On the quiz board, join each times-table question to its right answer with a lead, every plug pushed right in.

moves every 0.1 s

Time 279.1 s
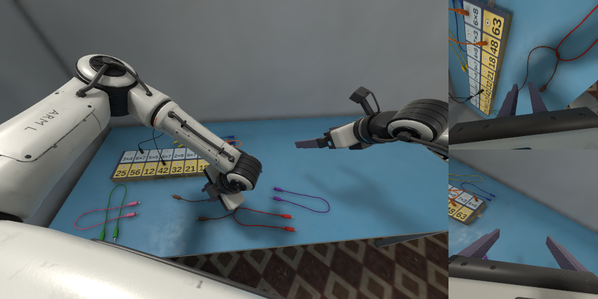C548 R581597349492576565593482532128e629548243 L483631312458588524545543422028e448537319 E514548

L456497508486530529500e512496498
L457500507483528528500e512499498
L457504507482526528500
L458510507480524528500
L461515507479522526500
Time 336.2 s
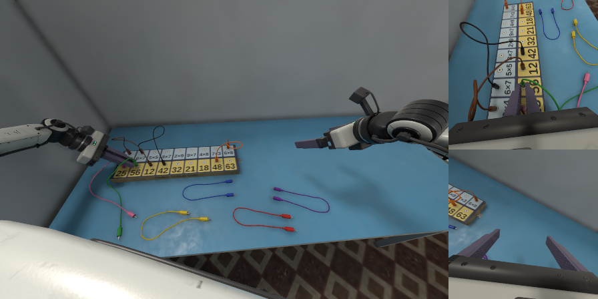C548 R581597349492576565593482532128e628548243 L400639350556582511519500402012e372548278 E514548

hold
L499505498
L498509497499501501500
L498510496
L497511495
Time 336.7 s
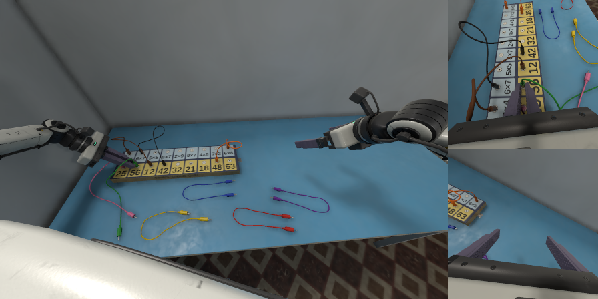C548 R581598349492576565593482532128e628548243 L400640350557581511518501402012e372549279 E514548

L497512495
L497512495497501503500
L497510494
hold
hold
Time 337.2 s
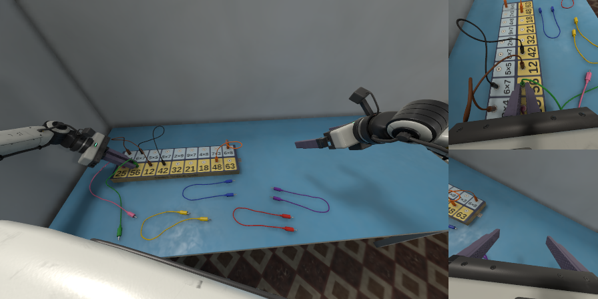C548 R581598349492576565593482532128e628548243 L400641350557582511518501402012e373549279 E514548

L498505497499500501500
L499501499499500501518
L500500500
hold
L499500500500500500500
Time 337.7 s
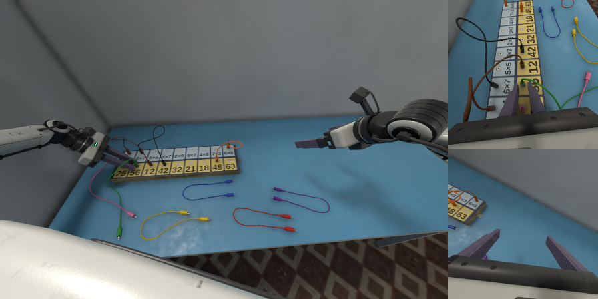C548 R581597349492576565593482532128e628548243 L400641350556582510518500402030e373549278 E514548

L500499500
hold
L499498500
L494487498501502500500
L488474495503506501500
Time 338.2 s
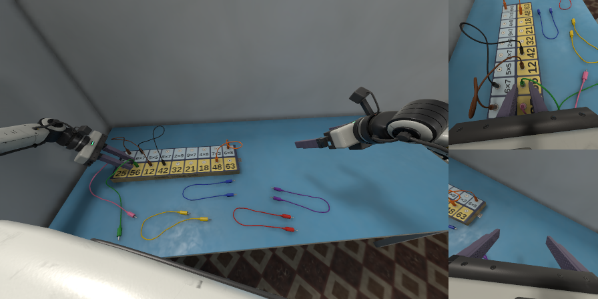C548 R581597349492576565593482532128e629548243 L399637349557582510516501401030e372548277 E514548

L484462488509516501500
L484457480516528501500
L490465477520536501500
L497477476522540501500
L502486477523541500500
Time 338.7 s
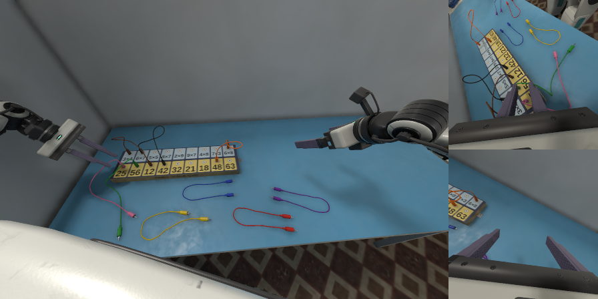C548 R581597349492576565593482532128e629548243 L393619338559581504458534416030e367543266 E514548

L505492477524541499497
L507496477524541498497
L508499478523541497500
L509502478524540496500
L509504478524539495500
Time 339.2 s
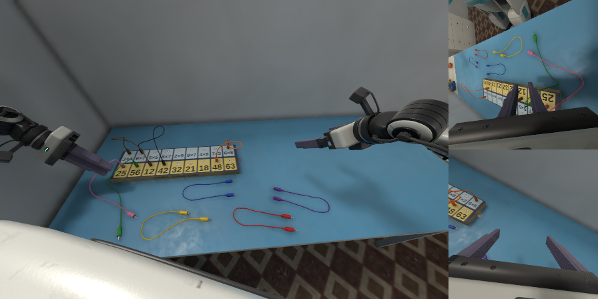C548 R581597349492576565593482532128e629548243 L397618326561579494421561489027e365541260 E514548

L510505479524539494500
L511507479524539493500
L511509479525538493500
Re499500500 L511510479525538492500e499503495
L512512479525538491500
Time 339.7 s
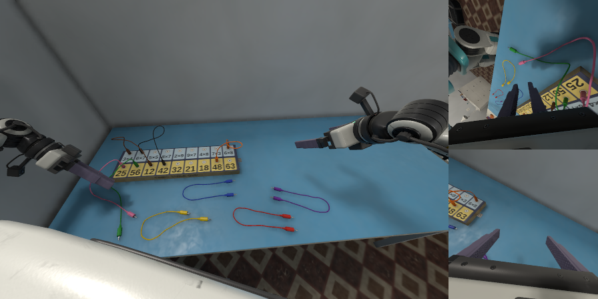C548 R581597349492576565593482532128e629548243 L404623314563576484452555569027e364541257 E514548

L513514480525537490500
L513516480524536489500
L513518481524536489500
L513523480525535488500
L513526481523533488500
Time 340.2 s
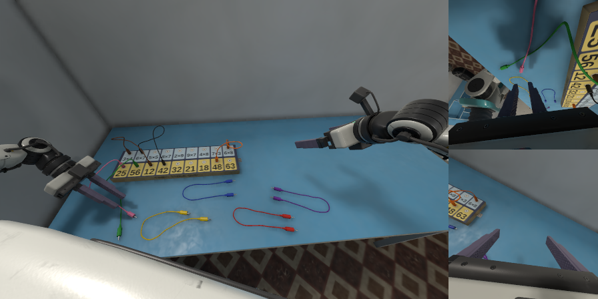C548 R581597349492576565593482532128e629548243 L411634303565571475520516597027e365542258 E514548

L509526486518525491500
L505523492511516494500
L503515496505507497500
L501506499502502499500
L500501500
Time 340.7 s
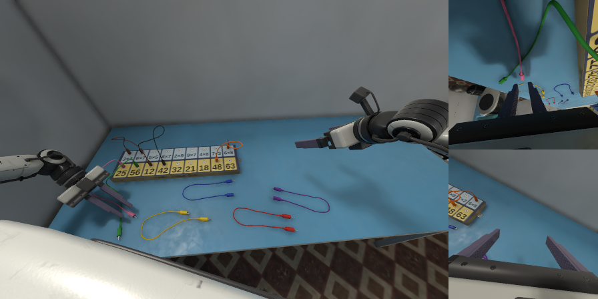C548 R581597349492576565593482532128e629548243 L413642300565570472540500592027e366544264 E514548

hold
hold
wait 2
L500510500500501501500
L501519500
L501518500500501501500
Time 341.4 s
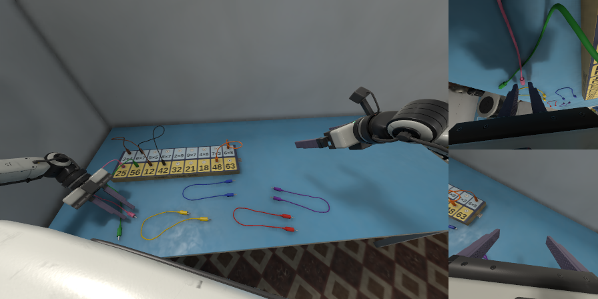C548 R581597349492576565593482532128e629548243 L413647300564571471541500591027e367545266 E514548

L500512500
L500506499
L500502500
hold
L500500500500500500473
hold
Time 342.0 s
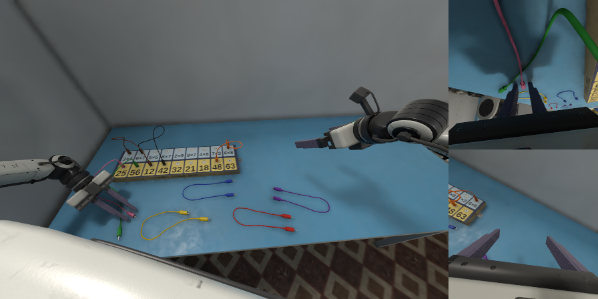C548 R581597349492576565593482532128e629548243 L413649300564571471542500591027e368547268 E514548

hold
hold
hold
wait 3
L500487503501500502500
L500473508502500505500
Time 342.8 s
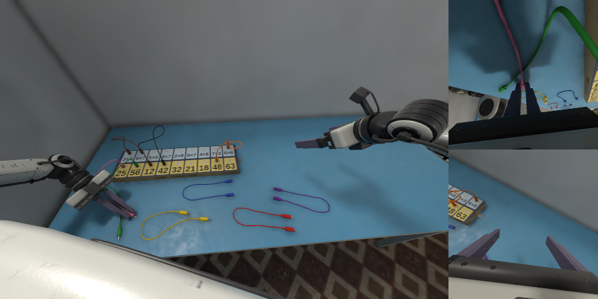C548 R581597348492576565593482532128e629548243 L413647300563572471541500591012e367545266 E514548

L501463517505500511500
L502460527508500518500
L502465534510501522500
L501472537511501524500
L501479539512500525500
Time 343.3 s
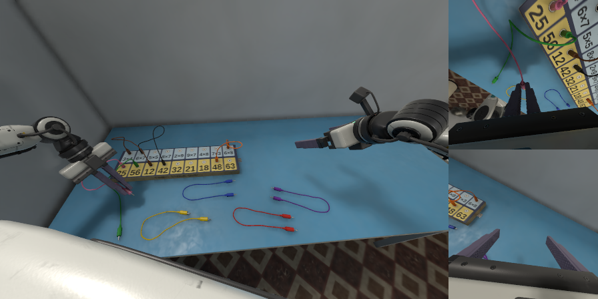C548 R581597349492576565593482532128e629548243 L414628315534593484542500591012e365541260 E514548

L501483540512499526500
L501487540512500526500
Re500500501 L502490541513500526500e516500541
L502494540513500526500
L501496541513500526500
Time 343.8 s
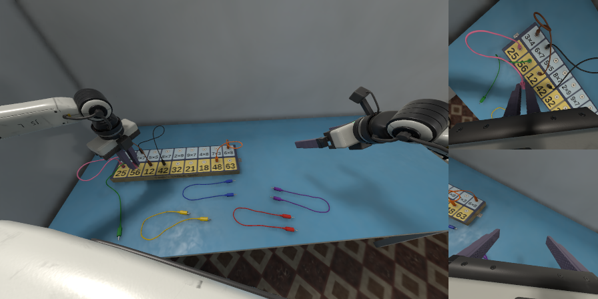C548 R581597349492576565593482532128e629548243 L415621338486599507542500591012e373542280 E514548

L501502539512500526500
L501507539512500526500
L501516539512500526500
L501524536511501525500
L501529525508501517500
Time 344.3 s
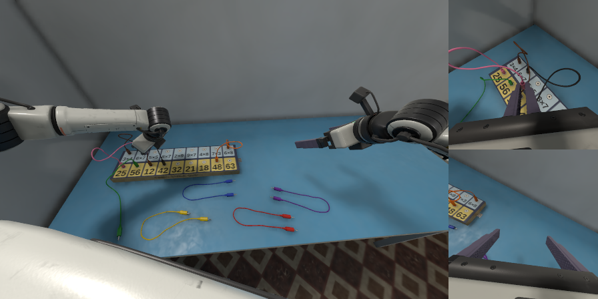C548 R581597349492576565593482532128e628548243 L416627359442577527542500591012e395548304 E514548

L500530512505501509500
L499522504
L499512502
L500505510
L501502519
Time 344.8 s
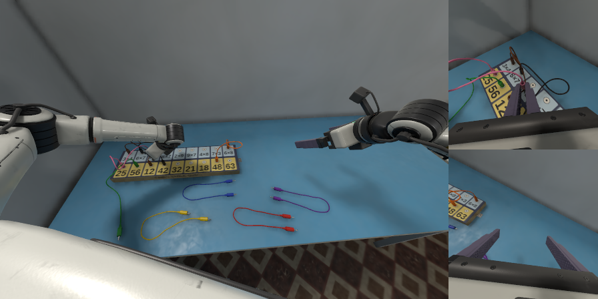C548 R581597349492576565593482532128e629548243 L416636364436570531543500590012e403554308 E514548

L501501521
L501500517
L500500509
L500500503
hold
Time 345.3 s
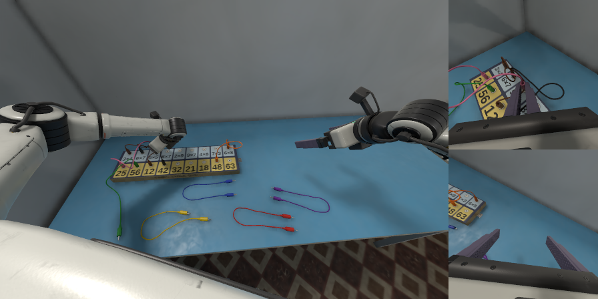C548 R581597349492576565593482532128e629548243 L416636371436571531543500590012e406554310 E514548

hold
hold
hold
hold
hold
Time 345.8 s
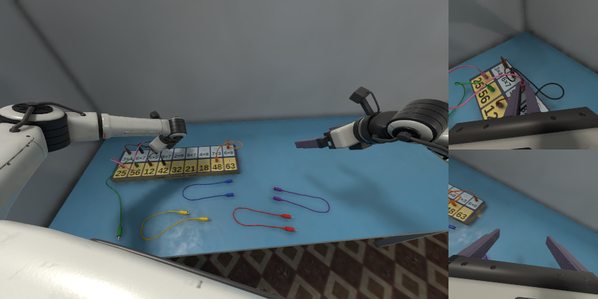C548 R581597349492576565593482532128e629548243 L416636371436571531543500590012e406554310 E514548

hold
hold
hold
hold
hold
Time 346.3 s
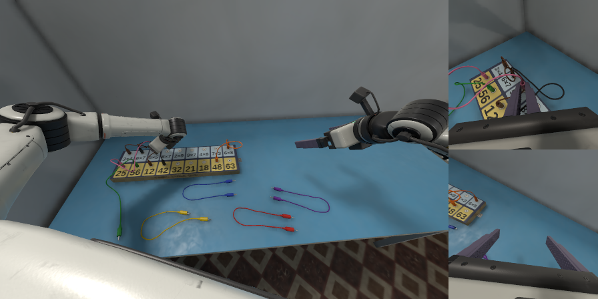C548 R581597349492576565593482532128e629548243 L416636371436571531543500590012e406554310 E514548

hold
hold
hold
hold
hold
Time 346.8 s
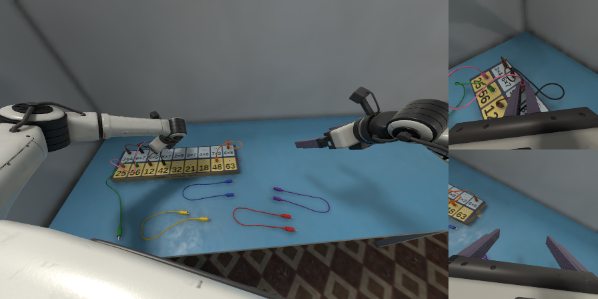C548 R581597349492576565593482532128e629548243 L416636371436571531543500590012e406554310 E514548

hold
hold
hold
hold
hold
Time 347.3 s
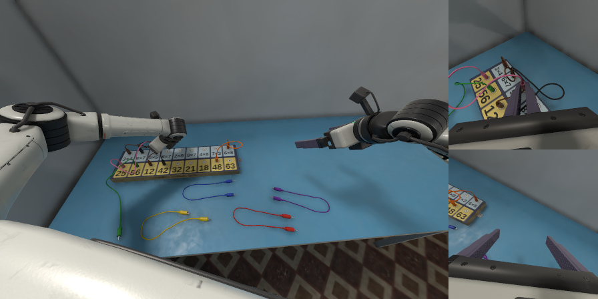C548 R581597349492576565593482532128e629548243 L416636371436571531543500590012e406554310 E514548

hold
L500501500500500501500
L500503500
L500504500
L500505500
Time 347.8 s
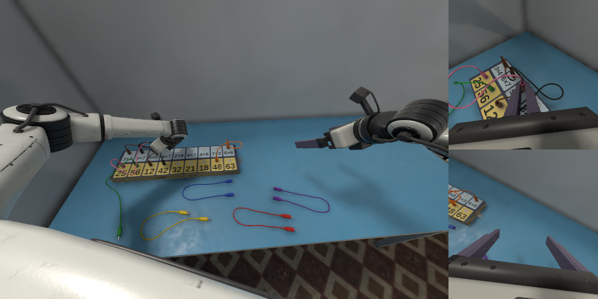C548 R581597349492576565593482532128e629548243 L416637371435570530543500590012e407555310 E514548

L500506500
L500506500
hold
L500504499499500499500
hold
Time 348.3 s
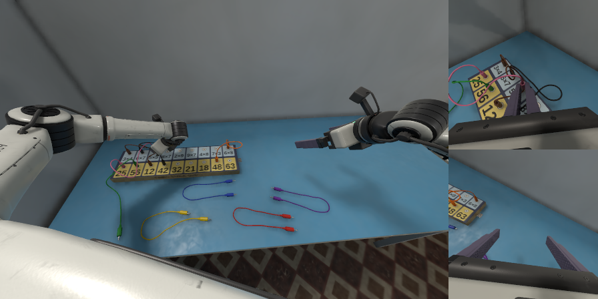C548 R581597349492576565593482532128e628548243 L416639372435570531543500590012e408556311 E514548

hold
hold
L500507498
L500511497
L501511496498500499500
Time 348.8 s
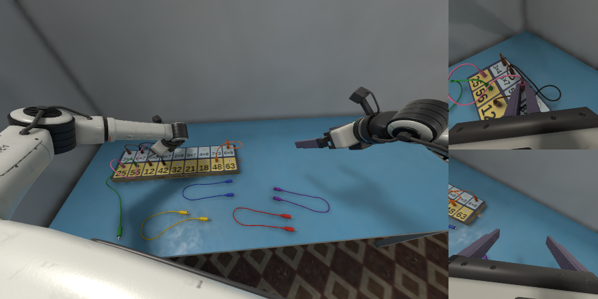C548 R581597349492576565593482532128e628548243 L416640372435569531543499590012e408557311 E514548

L501512496
L501512495
L501512495496500498500
L501512495
hold
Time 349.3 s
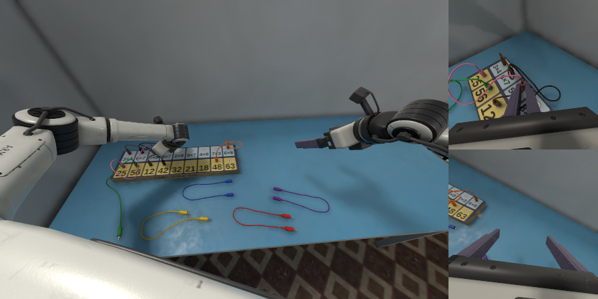C548 R581597349492576565593482532128e628548243 L416640372434568531543500590012e409557311 E514548

L501512494
hold
hold
L500512496
L500512497
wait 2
